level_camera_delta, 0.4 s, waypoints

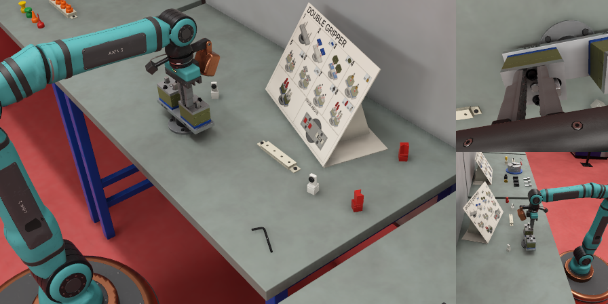R -196 995 1513, 0 100 0, -60 0 80, 14. Base. Camera 1119, -5 62 79, 100 8 0

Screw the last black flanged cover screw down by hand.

R500500500500377500500 B500500500
